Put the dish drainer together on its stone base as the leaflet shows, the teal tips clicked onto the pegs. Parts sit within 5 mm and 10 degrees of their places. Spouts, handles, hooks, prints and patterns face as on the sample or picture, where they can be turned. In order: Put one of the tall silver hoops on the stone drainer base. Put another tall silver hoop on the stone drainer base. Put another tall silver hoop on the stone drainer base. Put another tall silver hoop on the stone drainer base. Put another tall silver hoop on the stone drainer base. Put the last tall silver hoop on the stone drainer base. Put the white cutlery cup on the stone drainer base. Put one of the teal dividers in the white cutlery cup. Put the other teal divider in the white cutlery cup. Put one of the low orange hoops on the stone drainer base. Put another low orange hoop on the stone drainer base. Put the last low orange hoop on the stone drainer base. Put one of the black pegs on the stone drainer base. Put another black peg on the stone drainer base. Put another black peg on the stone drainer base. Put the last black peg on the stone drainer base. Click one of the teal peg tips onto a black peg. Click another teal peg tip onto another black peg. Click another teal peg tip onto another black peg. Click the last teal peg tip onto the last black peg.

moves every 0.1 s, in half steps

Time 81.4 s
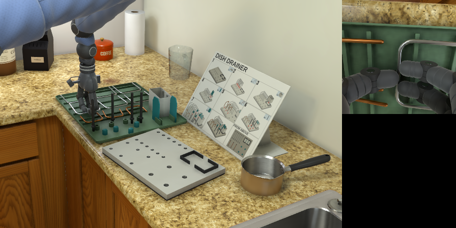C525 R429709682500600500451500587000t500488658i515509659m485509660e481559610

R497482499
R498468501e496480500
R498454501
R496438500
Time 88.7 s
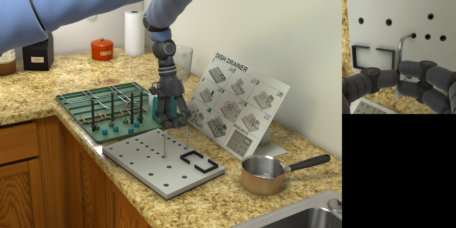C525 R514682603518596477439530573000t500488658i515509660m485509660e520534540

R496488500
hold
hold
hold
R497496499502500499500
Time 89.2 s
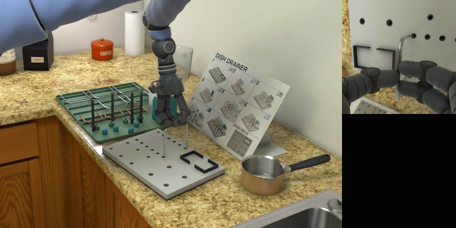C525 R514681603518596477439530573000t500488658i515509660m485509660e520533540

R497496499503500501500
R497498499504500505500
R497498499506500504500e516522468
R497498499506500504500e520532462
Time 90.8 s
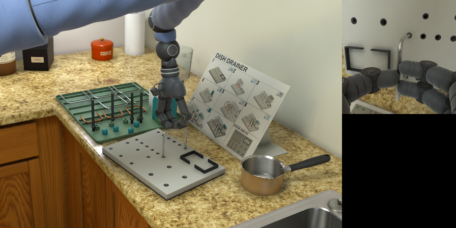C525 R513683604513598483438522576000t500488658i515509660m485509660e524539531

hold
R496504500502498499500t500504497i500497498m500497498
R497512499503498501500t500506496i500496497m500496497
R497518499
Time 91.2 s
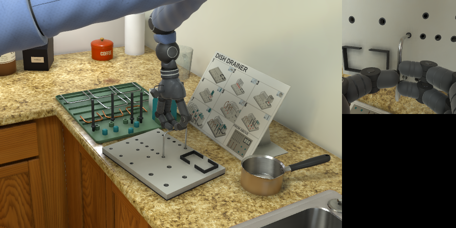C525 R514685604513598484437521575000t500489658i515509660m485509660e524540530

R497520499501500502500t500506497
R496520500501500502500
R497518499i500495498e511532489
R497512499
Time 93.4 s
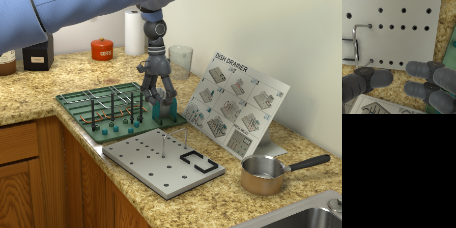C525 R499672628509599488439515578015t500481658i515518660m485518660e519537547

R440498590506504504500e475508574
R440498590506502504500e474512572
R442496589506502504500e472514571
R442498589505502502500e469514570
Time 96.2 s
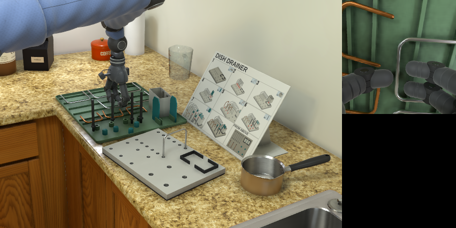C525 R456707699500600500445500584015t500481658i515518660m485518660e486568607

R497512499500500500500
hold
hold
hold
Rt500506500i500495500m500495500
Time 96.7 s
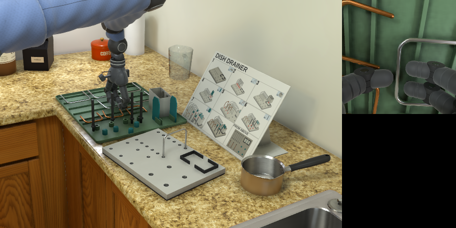C525 R456709699500600500445500584014t500481658i515518660m485518660e486570607

R497500499
Ri500495500m500495500
Rt500503500i500495500m500495500
Rt500503500i500495500m500495500
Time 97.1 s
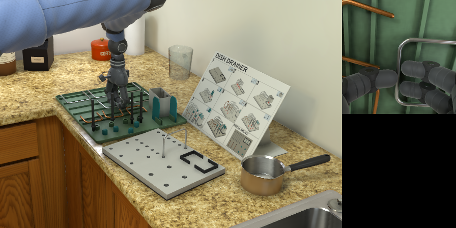C525 R456709699500600500445500584002t500487658i515511660m485511660e486570607

Rt500503500i500495500m500495500
Rt500504500i500496500m500496500
Rt500500499i500500499m500500499
Rt500502497i500499498m500499498
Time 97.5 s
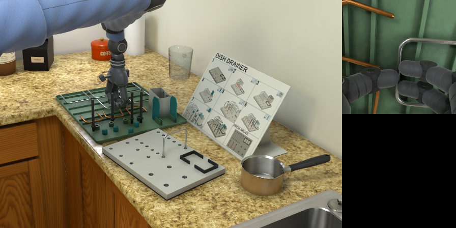C525 R456709699500600500445500584000t500488659i515509660m485509660e486570607

Ri500498498m500498498
R496498500t500503498
R496500500
hold
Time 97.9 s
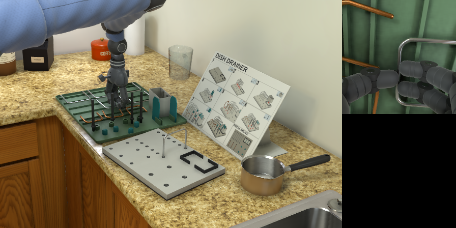C525 R456709699500600500445500584000t500488658i515509660m485509660e486570607

R497500499
hold
hold
hold
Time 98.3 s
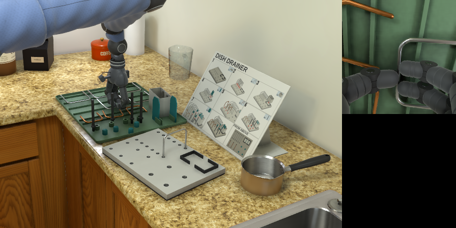C525 R456709699500600500445500584000t500488658i515509660m485509660e486570607

R497490499
R497480499e493488505
R497466499
R497454499
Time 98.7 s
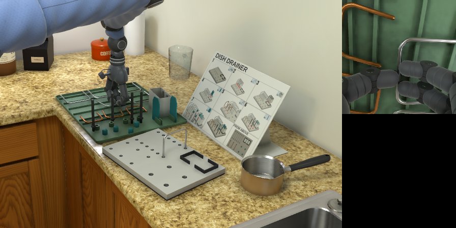C525 R456705698500600500445500584000t500488658i515509660m485509660e486567607

R498438501
R497428499
R499416496e501450491
R500408496
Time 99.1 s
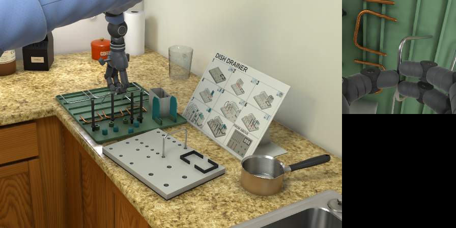C525 R457689698500600501445499584000t500488658i515509660m485509660e488558604

R503404490497500499500
R506404483
R513402472497498499500e507438474
R521406460495498498500
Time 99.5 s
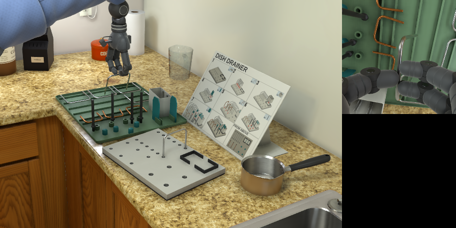C525 R459669694501600500444501583000t500488658i515509660m485509660e490545598

R528414446494498496500
R535428435492498497500
R541444424492498495500
R545458418492498495500e524460450
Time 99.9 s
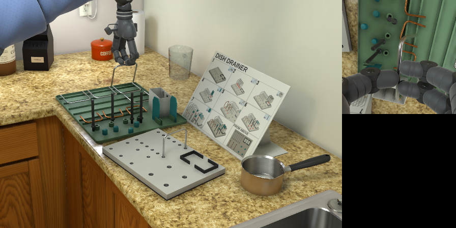C525 R467656679504600496443506582000t500488658i515509660m485509660e495533587

R550472412490496495500e513442450
R551480410490496495500e511446451
R552486407489498494500e520468447
R554492406489498494500e527484447
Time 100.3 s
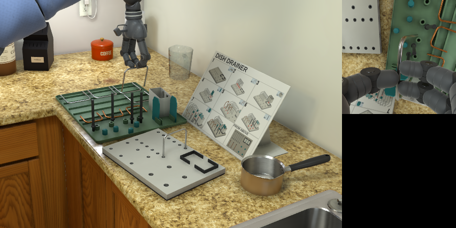C525 R479652660508599489442514580000t500488658i515509660m485509660e499523575

R554494406491496493500e528488444
R552494407491496493500e528490444
R552494407490496495500e525490443
R550496408490498495500
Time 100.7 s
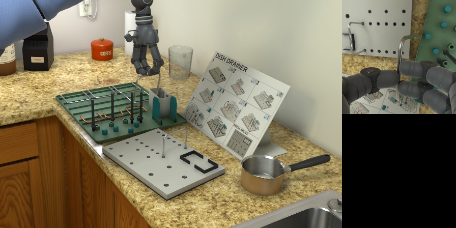C525 R491651640512598484440520577000t500488658i515509660m485509660e505519561

R550500408491498493500
R551508410491496493500e525502448
R548522415490496495500e524510456
R543536423492498495500e523520465
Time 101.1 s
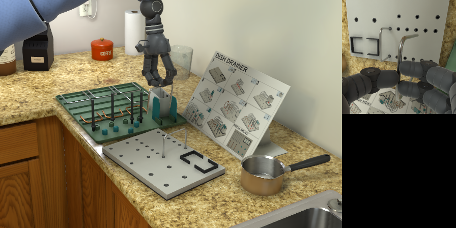C525 R502655621516596478439527575000t500488658i515509660m485509660e511519549

R535554435493498494500e524532478
R529566448494498496500e522540489
R520574462495498498500e519546504
R510574475
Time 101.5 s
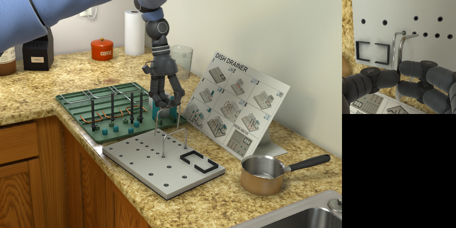C525 R508670611519595475439531573000t500488658i515509660m485509660e515526545

R503560486499500498500
R500546494e516548507
R497528497e512538504
R497514499e508522499
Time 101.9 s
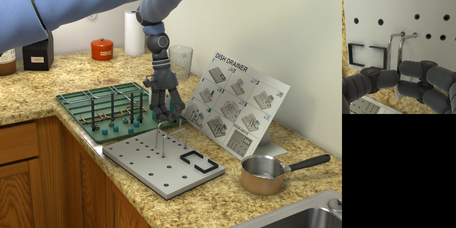C525 R509679610519595475439532573000t500488658i515509660m485509660e518534547

Re504514500
Rt500502499i500497498m500496498
hold
hold
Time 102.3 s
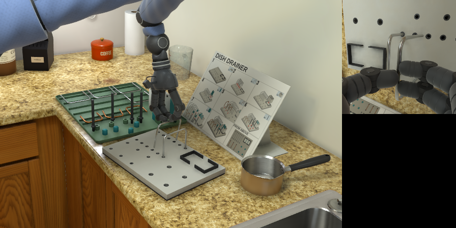C525 R509680610519595475439532573000t500488658i515509660m485509660e518535547

R497498499499500498500
R497500499499500496500
R496502500496500495500
R496502501493500494500
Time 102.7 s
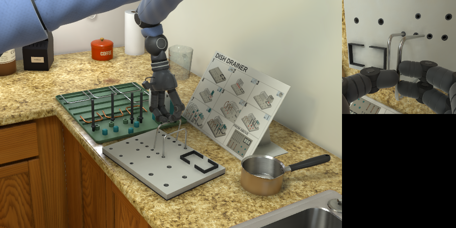C525 R509680610521594473440534572000t500488658i515509660m485509660e518536549

R496502501493500494500
R496502500495500493500
hold
R497500499497500497500
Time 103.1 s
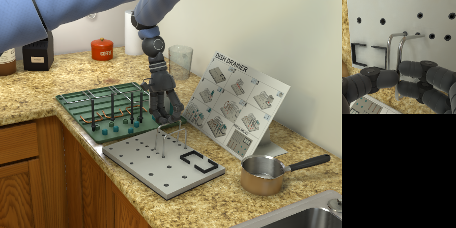C525 R509681609525592470441539571000t500488658i515509660m485509660e516536554

R497498499
hold
hold
R499496498
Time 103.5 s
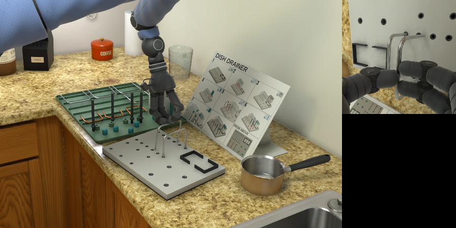C525 R509682609525592469441540570000t500488658i515509660m485509660e515536555

R500496496
R502496493502498499500
R502496493
R503498492
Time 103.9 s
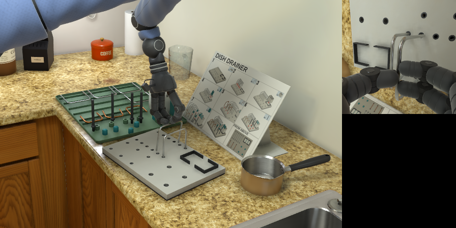C525 R510681608526592470441539570000t500488658i515509660m485509660e516536553

R503498492
R502498493
R500496496
hold
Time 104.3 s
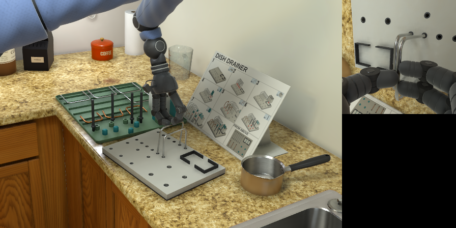C525 R511682607525592470441539570000t500488658i515509660m485509660e517536552

hold
hold
R497500499
R497502499
R497502499
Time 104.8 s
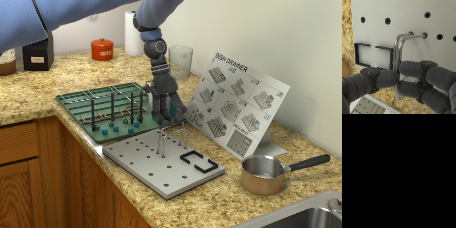C525 R511682607525592470441539570000t500488658i515509660m485509660e517537552

R497502499
R496504500
R496504501
hold
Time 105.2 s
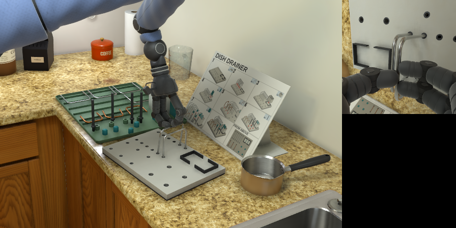C525 R511684607525592470441539570000t500488658i515509659m485508659e517538552

R495498504
R487498510
R482496515e490500523
R485496512e492500518
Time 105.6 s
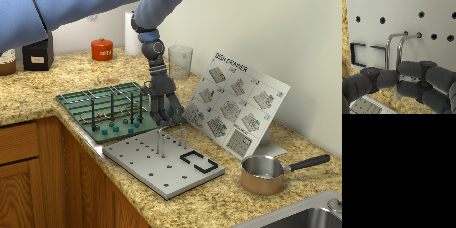C525 R509684609526592470441540570000t500488658i515509659m485508660e516537555

hold
hold
hold
R497500499506500504500t500505498i500497499m500496498
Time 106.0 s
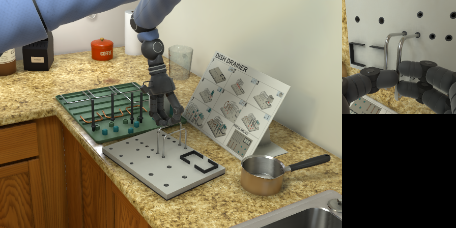C525 R509684610526592470441540570000t500488658i515509659m485508660e515537556

R497502499513500510500
R499504496518500514500t500506497m500496497
R500508494521500515500t500505497i500496498
R499514496515500511500m500495497
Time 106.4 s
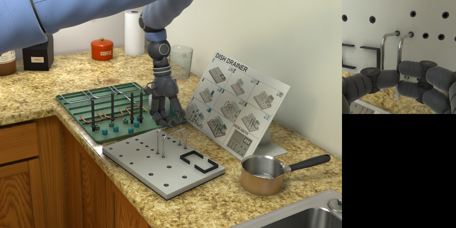C525 R509685609516597482438524574000t500488658i515509660m485509660e521539542

R497518499509500507500
R494520502506500504500
R494518500504500505500e515532477
Re512530482
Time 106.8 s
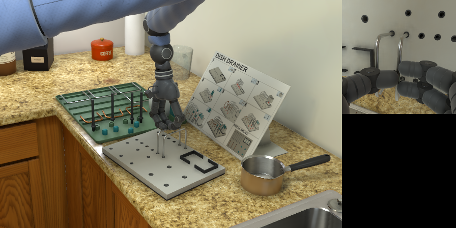C525 R509688610513598485437519575000t500488657i515509659m485509659e524543537

R499508496
R499508496
hold
Rt500504499i500497499m500497498
Rt500501500i500499500m500499500
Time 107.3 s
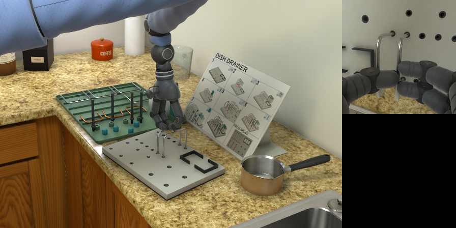C525 R509688610512598486437519575000t500488657i515508659m485509659e524544535

R497506497t500499500i500501500m500501500
R497504497t500498500i500502500m500502500
R497500497t500497500i500504500m500504500
R496492500t500495501i500505501m500505501
R496480500t500493502i500507501m500507501
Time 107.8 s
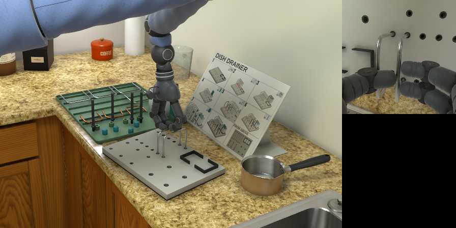C525 R509688609512598486437519575005t500484657i515512659m485512659e524544535

R493462505t500496501i500506501
R489452511
R481446522502502499500m500502500e489472511
R473448536t500500501
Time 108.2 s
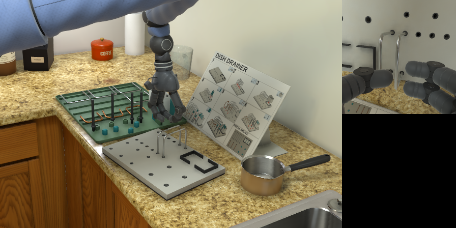C525 R507679612513598486437518576015t500480658i515518660m485517660e523539535

R463456555503502501500
R455468571
R449480584503504503500e475496574
R443490591503506503500e472502582
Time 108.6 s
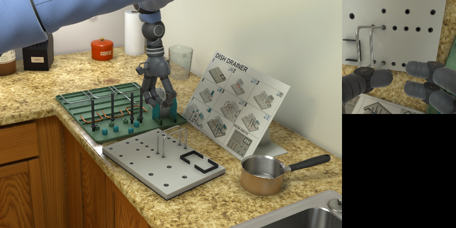C525 R499672626511599488439516577015t500480659i515518660m485518660e518535547

R440496594503506503500e472510582
R438498595505504502500e471516580
R438496595505504502500e466512579
R438496595505504502500e464514578
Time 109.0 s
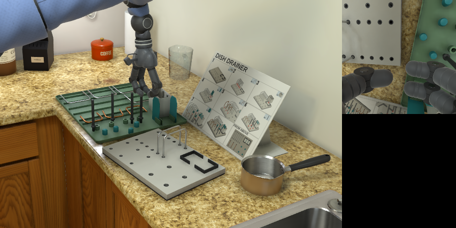C525 R488672644509599489441514580015t500480659i515518660m485518660e511537565

R438498595506504504500e462520579
R440498594506504504500e461520575
R439498597505504502500e457522577
R439498597505504502500e452520576
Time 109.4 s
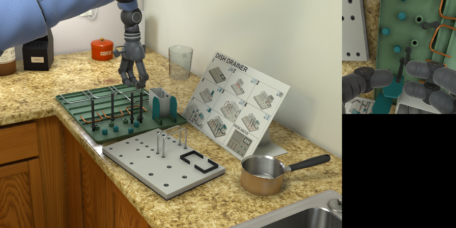C525 R474672667506599492444510582015t500480659i515518660m485518660e502540581

R437496597505504502500e448520576
R438498595505506502500e446522572
R437500593505506502500e446526570
R439498597508504503500e443526569
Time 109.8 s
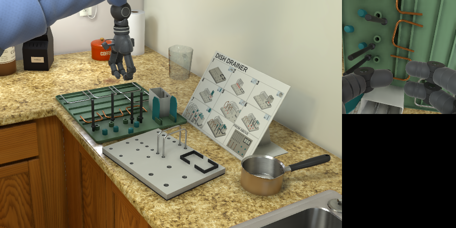C525 R461672688504600494447507584015t500480659i515518660m485518660e490543597

R440504594505504502500e437528570
R441512591505504502500e434534568
R444524588505504502500
R448538580505504502500
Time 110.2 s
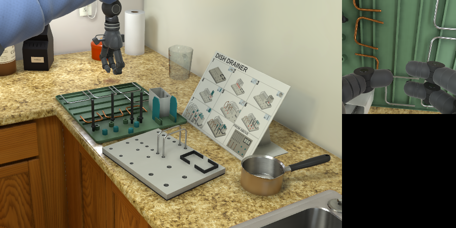C525 R450675708501600497449503586015t500480659i515518660m485518660e476549612

R456558569505504502500
R464570557
R475578540504502500500e457564538
R482576524
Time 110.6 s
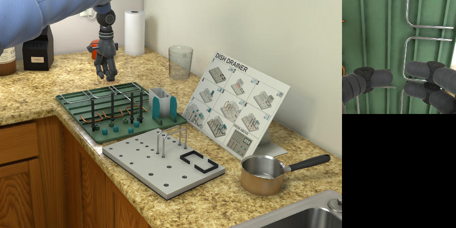C525 R442689721500600499451501587015t500480659i515518660m485518660e465562622

R492566512
R495550504
R497532499
R497518499
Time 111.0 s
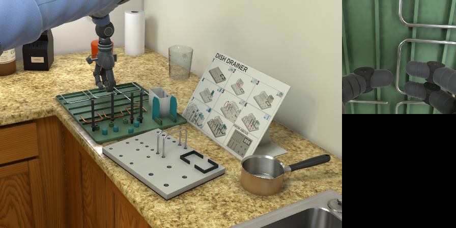C525 R441701723500600499451500587015t500480659i515518660m485518660e462570624

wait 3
R497498499
hold
hold
R499498498
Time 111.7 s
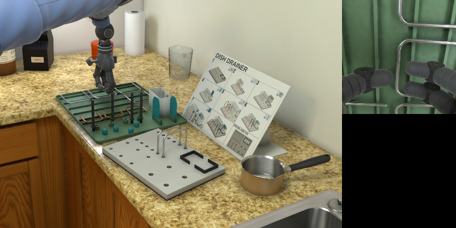C525 R441702723500600500451500587015t500480659i515518660m485518660e463571624

hold
hold
hold
R497508499
R497518499
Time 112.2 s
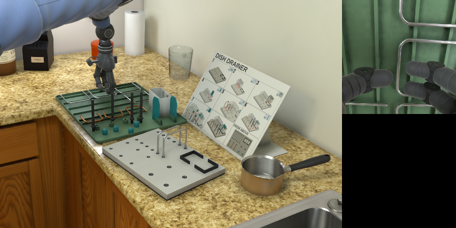C525 R441703723500600500451500587015t500480659i515518660m485518660e463571624

R497522499
R498518501
R497516499
R496512500
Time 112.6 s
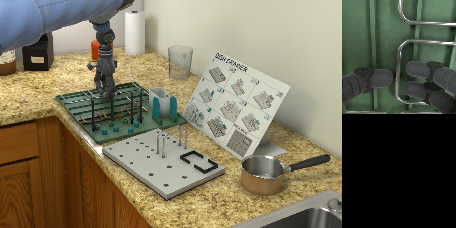C525 R441708723500600500451500587015t500480659i515518660m485518660e462575625

R497506499
R497500499
hold
Rt500505500i500496500m500496500
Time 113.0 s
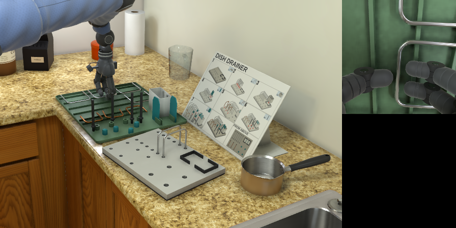C525 R441709723500600500451500587015t500480659i515518660m485518660e462576625

R497498499i500495500
R497500499t500505500i500495500m500495500
Rt500504500i500495500m500495500
Rt500504500i500495500m500495500
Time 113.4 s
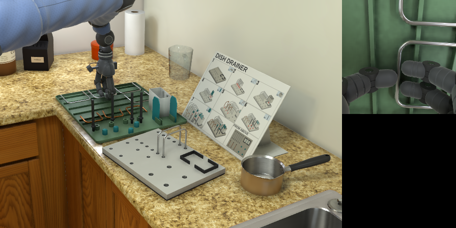C525 R441709723500600500451500587003t500487659i515512660m485512660e462576625

Rt500504500i500495500m500495500
Rt500504500i500496500m500495500
R497500499t500500499i500499499m500500499
R497502499t500502497i500498498m500499498
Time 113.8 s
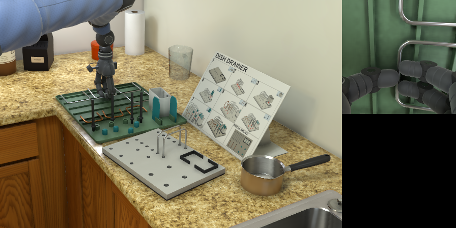C525 R441709723500600500451500587000t500489660i515509661m485509660e462576625

hold
Rt500504498i500497499m500497499
hold
hold
